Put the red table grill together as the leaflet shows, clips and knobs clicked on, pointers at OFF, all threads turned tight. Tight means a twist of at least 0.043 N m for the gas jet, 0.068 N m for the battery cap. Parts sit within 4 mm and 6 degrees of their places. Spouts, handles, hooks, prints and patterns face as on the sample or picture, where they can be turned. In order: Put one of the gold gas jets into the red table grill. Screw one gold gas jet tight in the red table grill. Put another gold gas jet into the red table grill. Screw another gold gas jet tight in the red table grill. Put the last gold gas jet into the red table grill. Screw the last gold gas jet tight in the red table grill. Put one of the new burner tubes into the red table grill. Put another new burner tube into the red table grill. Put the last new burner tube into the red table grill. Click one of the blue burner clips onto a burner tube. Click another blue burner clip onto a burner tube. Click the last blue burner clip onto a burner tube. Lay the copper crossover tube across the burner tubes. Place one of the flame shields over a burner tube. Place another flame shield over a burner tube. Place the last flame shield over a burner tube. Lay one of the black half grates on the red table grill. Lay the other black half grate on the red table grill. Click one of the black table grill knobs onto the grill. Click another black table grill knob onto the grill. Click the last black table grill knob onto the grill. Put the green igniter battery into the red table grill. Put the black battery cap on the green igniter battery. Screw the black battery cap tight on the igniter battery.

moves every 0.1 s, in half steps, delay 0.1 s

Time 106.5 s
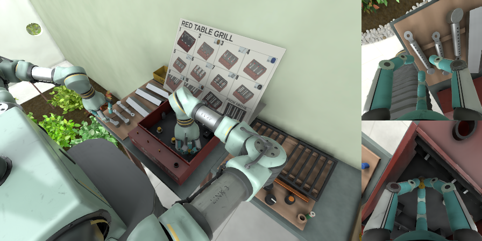C550 R498658344505598483430515570010t500487647i511507647m489506645e538599298 L400655395507599510558488581038t500527647i523487646m477487646e328580384

R501496497504582486500
R501496497502542493500
hold
Rt500513493i482490488m514492492
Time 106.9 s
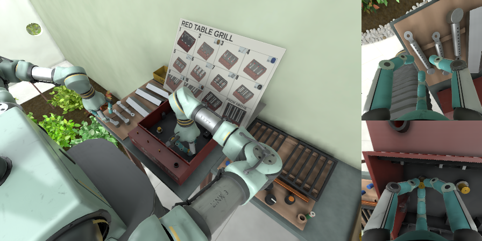C550 R498658344505598483469518594010t500487647i511507647m489506645e537602298 L400655395507599510558488581038t500527647i523487646m477487646e328580384

Rt500515492i481489487m516491490
Rt500511494i485491490m512493493
Rt500504498i495497497m504497498
R501496496499496498500t500499500i501500500m499500500
R501498496t500498500i501501500m498501500
R499498496498490501500t500497500i502501500m497502500
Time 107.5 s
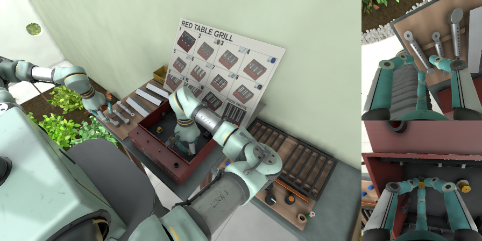C550 R498657344505598483469518593013t500485647i513508647m488506646e537602298 L400655395507599510558488581038t500527647i523487646m477487646e328580385

R499500496497452510500t500496500i502502500m497502500
R499498498495410516500i502501500
R501498497494380521500i503501500m499500500
R499496498495370523500m499501501
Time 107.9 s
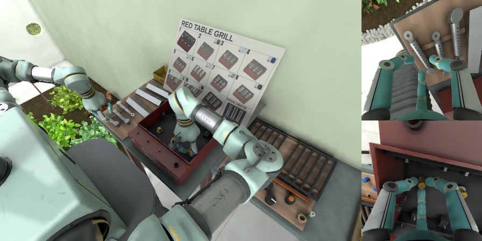C550 R498658344505598483438517577020t500481647i515509647m485508646e538598299 L400655395507599510558488581038t500527647i523487646m477487646e328580385

R499498496493368523500e503466508
R499498498493368523500
R501498497493368523500
R501498497493368523500
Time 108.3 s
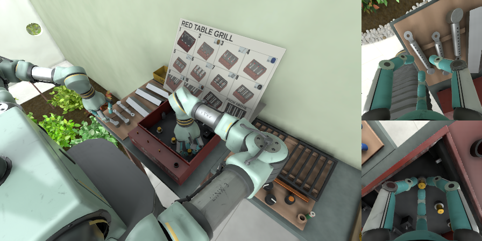C550 R498658344505598483400507507022t500481647i517510647m484509647e539591300 L400655395507599510558488581038t500527647i523487646m477487646e328580384

R499496496493368523500
R499496496493368523500m500501500
R499496498493366523500
R499498498493366523500
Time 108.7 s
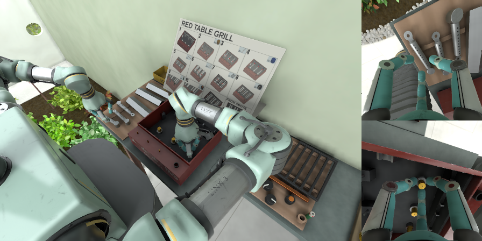C550 R498658344505598482427492433022t500481647i517510647m484509647e538584302 L400655395507599510558488581038t500527647i523487646m477487646e328580384

R501498497493368523500
R501498496493368523500
R501498496494368525500
R499496498494368525500e494478506
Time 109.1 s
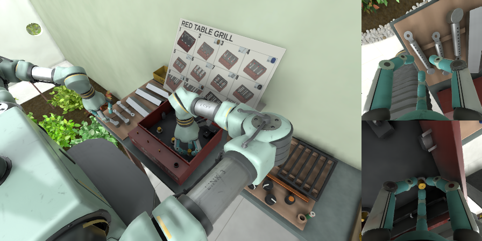C550 R498658344506598482501482402023t500481647i517510647m484510647e538578303 L400655395507599510558488581038t500527647i523487646m477487646e328580384

R499496498493368523500
R501496497495366523500
R499498496495366523500
R501498496493368523500
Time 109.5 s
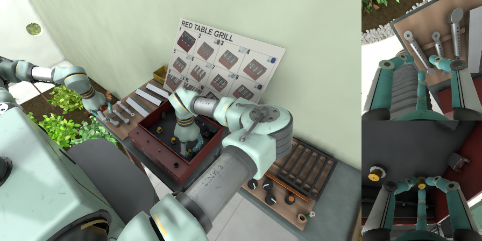C550 R498658344505598483581486443023t500481647i517510647m484510647e537573304 L400655395507599510558488581038t500527647i523487646m477487646e328580384

R501498496493368523500
R501496497493368523500
R499498498493366523500
R499498498493366523500
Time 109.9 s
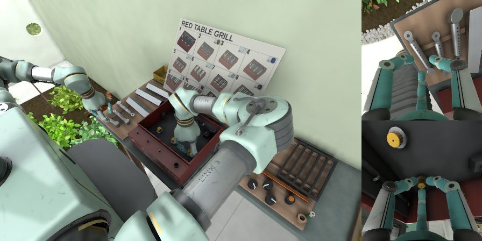C550 R498658344505598483598498521023t500481647i517510647m484510647e535569305 L400655395507599510558488581038t500527647i523487646m477487646e328580384

R499498498493368523500
R501498496493376522500t500505500i496498500m503498500
R501496497497414516500t500506500i495497500m504497500
Rt500506500i495497500m504497500
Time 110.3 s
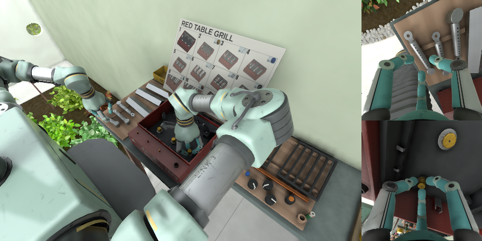C550 R498658344505598483562510577019t500483647i515509647m485509647e534566306 L400655395507599510558488581038t500527647i523487646m477487646e328580384

Rt500506500i495497500m504497500
R501498497499506498500t500501499i499499499m505497500
R501498497501544491500t500507496i492495495m507496496
R501500497504584486500t500513493i484491490m514492491
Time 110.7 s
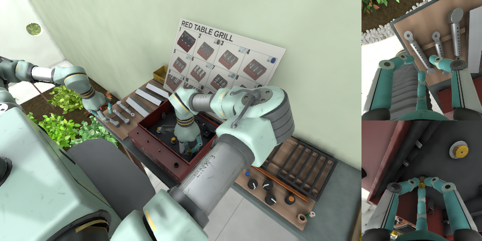C550 R498657344505598483556511582013t500485648i513507648m488507648e534566306 L400655395507599510558488581038t500527647i523487646m477487646e328580384

R499498496506612481500i485492491m512493491e509526495
R499498496507622478500i485492492m513492492
R499498498507624478500t500514492i484491490m515491490
R501498497507624478500t500515492i482490489m517489489
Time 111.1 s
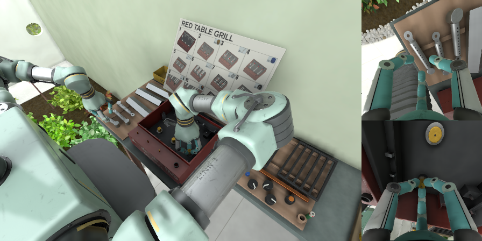C550 R498658344505598483595500530011t500487647i512507646m489507646e536570305 L400655395507599510558488581038t500527647i523487646m477487646e328580385

R501498497507624477500t500516492i481489488m517488488
R501496497505624477500t500515492
R501496497505624477500
R501496497507624478500
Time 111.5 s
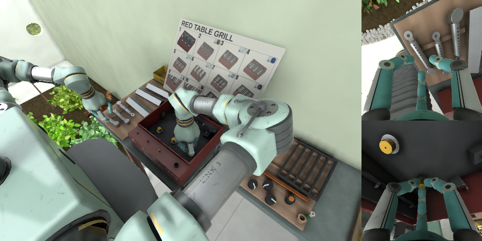C550 R498658344505598483589488456010t500488646i512507646m489507646e537573304 L400655395507599510558488581038t500527647i523487646m477487646e328580385

R501498497507626478500
R501496497507626477500
R501496497505624477500
R501496496505624477500
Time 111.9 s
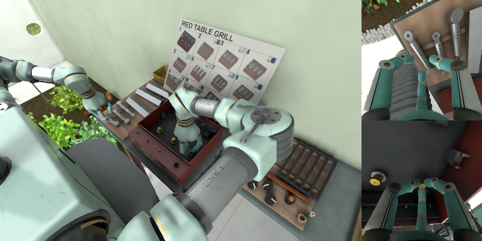C550 R498658345505598483531482406010t500488646i512507647m489508646e538578303 L400655395507599510558488581038t500527647i523487646m477487646e328580385

R501496496505624477500
R501496496507624477500e502534495
R501496496507624478500
R501496496506624479500t500514493i480488486m517487488
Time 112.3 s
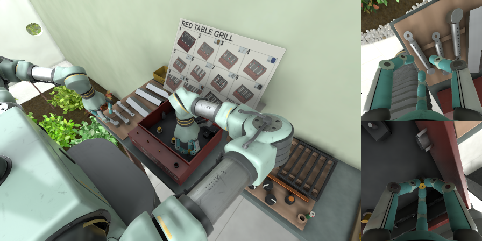C550 R498658345505598483447489416010t500488646i512507647m489508646e539583301 L400655395507599510558488581038t500527647i523487646m477487646e328580384

R501496496506624479500
R501496496505624477500
R499496496505624477500
R499496496505626477500
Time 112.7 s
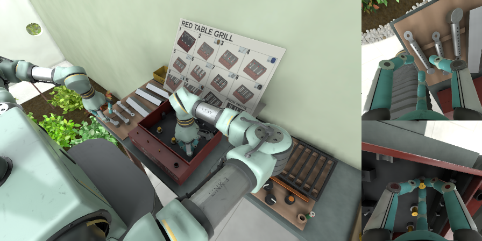C550 R498658344505598483406499467010t500487646i512507647m490508645e539589300 L400655395507599510558488581038t500527647i523487646m477487646e328580384

R501496496506626479500m515487489
R501496496506624479500
R501496496506624479500
R499496496506624479500
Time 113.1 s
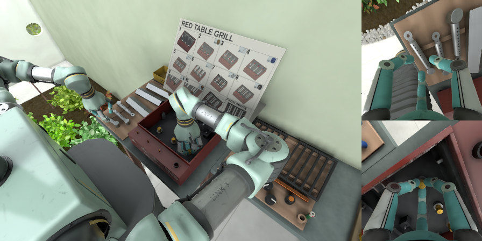C550 R498658344505598483410512542010t500487647i512506647m490507645e539595299 L400655395507599510558488581038t500527647i523487646m477487646e328580384

R501496497505624477500
R501496497506616479500e489540498
R501496497504582486500
R501496496502542493500m515488491
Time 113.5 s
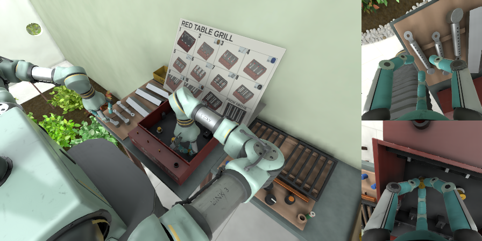C550 R498658344505598483468518593010t500487647i512506647m489506645e537602298 L400655395507599510558488581038t500527647i523487646m477487646e328580384

hold
hold
hold
Rt500512494i485492491m512491493
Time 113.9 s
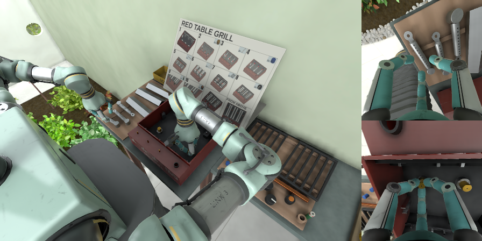C550 R498658344505598483474518595010t500487647i512506646m489506646e537603298 L400655395507599510558488581038t500527647i523487646m477487646e328580384

R501496497500496500500t500504498i495497497m504497498
Rt500499500i501500500m499500500
R499498498501490502500t500498500i502501500m498501500
R499498498498456507500t500497500i502501500m497501500
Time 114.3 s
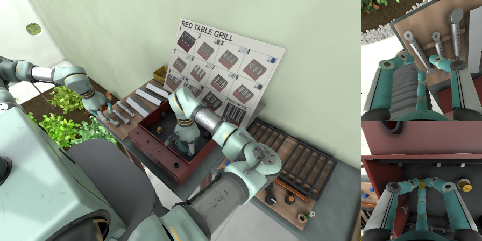C550 R498658344505598483472518594014t500485647i514507647m488507646e537602298 L400655395507599510558488581038t500527647i523487646m477487646e328580385

R499498496496416514500t500496500i503502500m496502500
R501498496494388519500t500496499m496503500
R499498496493378522500t500498499m498502500
R499498498494376521500
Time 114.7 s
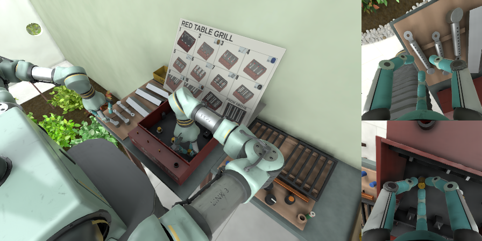C550 R498658344505598483430516569021t500481647i516509647m484509646e538597299 L400655395507599510558488580038t500527647i523487646m477487646e328580384

R501498497494376521500
R501498497495378523500
R501498497493378522500
R499496498493378522500
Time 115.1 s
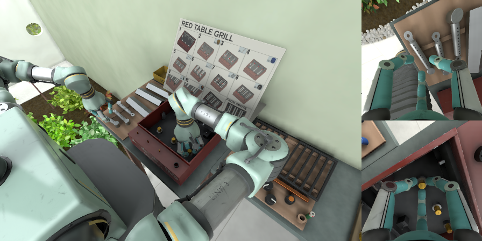C550 R498658344505598483400504491022t500481646i517509647m484510646e539590300 L400655395507599510558488581038t500527647i523487646m477487646e328580384

R499496496494376521500
R499496496495376523500
R499498496495376523500
R501498497494378521500
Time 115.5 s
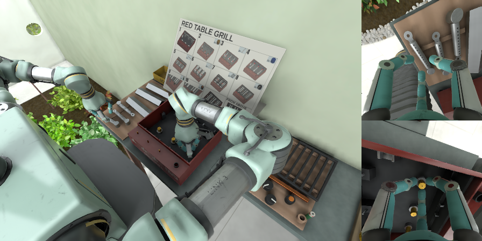C550 R498658344505598483427492432022t500481646i517509647m484510646e539583301 L400655395507599510558488581038t500527647i523487646m477487646e328580384

R501498497494378521500
R501496497494376521500e494478508
R499498496493376522500
R499498498493376522500
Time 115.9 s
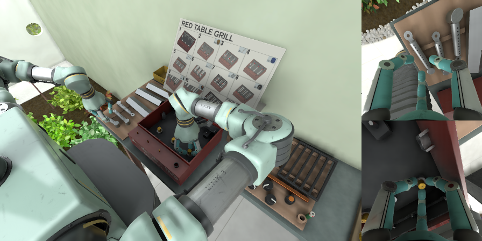C550 R498658344505598483496483401022t500481646i517509647m484510646e538579303 L400655395507599510558488581038t500527647i523487646m477487646e328580384

R499498498494378521500
R501496497494378521500
R499496496495376523500
R501496496493376522500
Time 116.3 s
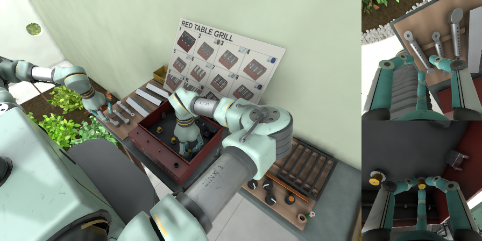C550 R498658344505598483573485434022t500481646i517509647m484510646e537574304 L400655395507599510558488581038t500527647i523487646m477487646e328580384

R501498496493376522500
R501498497494378521500
R499498498495378523500
R499498498495376523500
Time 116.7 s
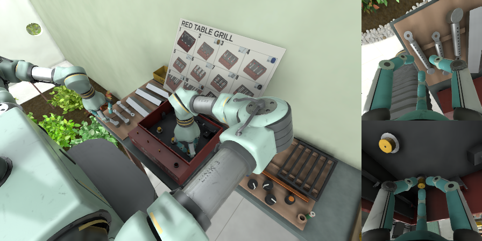C550 R498658344505598483600493494022t500481646i517509647m484510646e535570305 L400655395507599510558488581038t500527647i523487646m477487646e328580384

R499498498494382521500t500504500i495498499m502498500
R501498497496418514500m503498500
Rt500504501i495497500m503498501
Rt500504500i496498500m503498500
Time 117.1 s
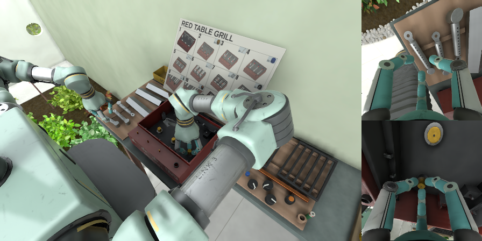C550 R498658344505598483584505553016t500484646i513508646m486508646e534567306 L400655395507599510558488581038t500527647i523487646m477487646e328580384

R499496496499508498500t500501500i501500500m504498500
R501496496502544493500t500500499i501500499m504497500
R501498496504584486500t500505498i494496497m504498498
R501498497506612481500t500510496i487493494m509494494
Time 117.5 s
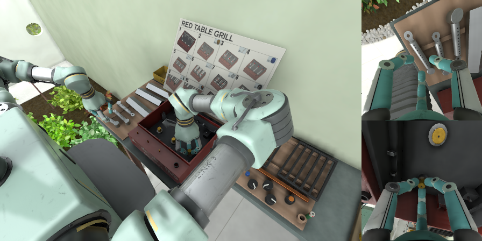C550 R498658344505598483594501535013t500485647i513507647m488507647e535568305 L400655395507599510558488581038t500527647i523487646m477487646e328580384

R499498498507622478500t500513494i483491491m513492491e507524496
R499498498507624477500t500514493i482491490m515491490
R499498496507624478500t500515492i482490488m516489489
R499498498506624479500i481489488m517489488
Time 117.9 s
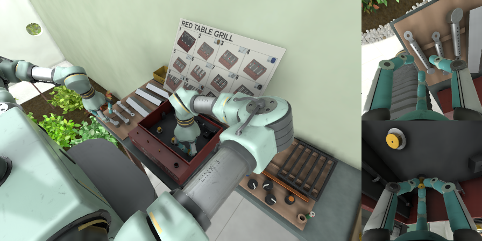C550 R498658344505598483595490470010t500487646i511507646m489507646e536572304 L400655395507599510558488581038t500527647i523487646m477487646e328580384

R501496497506624479500i481488488m517488488
R501496497505624477500
R501496497507624477500
R499498496507624477500e504532494
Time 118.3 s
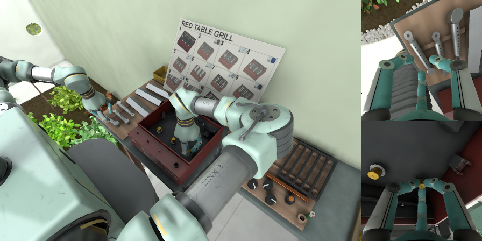C550 R498658344505598483546482413010t500487646i511507647m489508646e537576303 L400655395507599510558488581038t500527647i523487646m477487646e328580384

R499498498507622478500
R501498497506622479500
R501496497506624479500i480488486
R501496497505624477500t500509496i485491490m510490493
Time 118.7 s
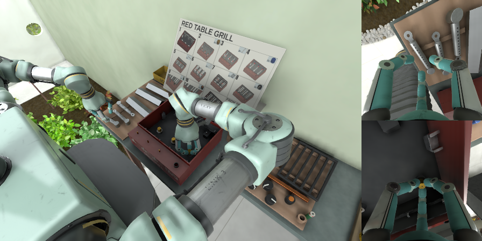C550 R498658344505598483462486408010t500487646i512506647m490508646e538582302 L400655395507599510558488581038t500527647i523487646m477487646e328580385

R501496497505624477500t500510496i484491490m511489493
R501496497505624477500t500512495i481491488m512487491
R501496497507624478500t500513493i478492486m512485490
R501498496501492502500t500514493i475494485m511483490
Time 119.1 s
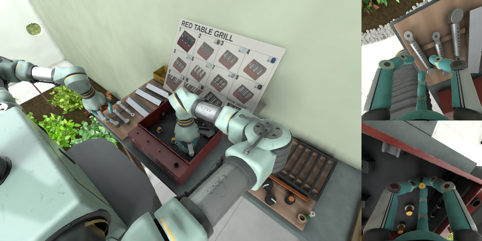C550 R498658345505598483408498460010t500488646i514502647m494511645e539587301 L400655395507599510558488581038t500527647i523487646m477487646e328580384

Ri474496485m508481490
Rt501513493i474498486m507480491
hold
Rt501513493i475495485m510480490
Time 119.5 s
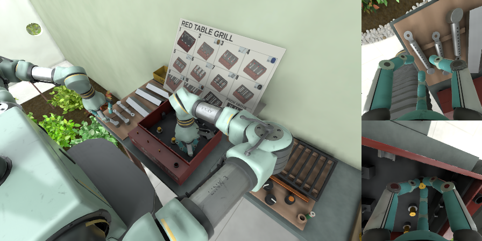C550 R498658344505599483419494441010t500487646i513504647m491510645e539585301 L400655395507599510558488580038t500527647i523487646m477487646e328580385

Rt501512494i479494487m509483491
Rt500505498i491498496m504494497
Rt500499500i501500500m500501500
Rt500498500i501501500m499501500
Rt500497500i502502500m497501500
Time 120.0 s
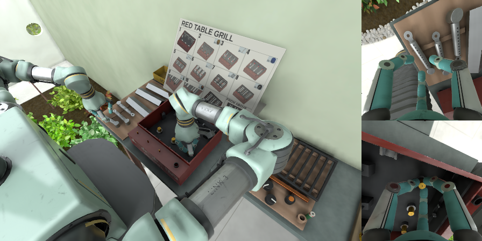C550 R498658344505598483420494440014t500485646i515505648m491512645e539585301 L400655395507599510558488581038t500527647i523487646m477487646e328580384

Rt500497500i502502500m496501500
hold
Ri502503500m498499501
Rt500499500i501503499m498498501
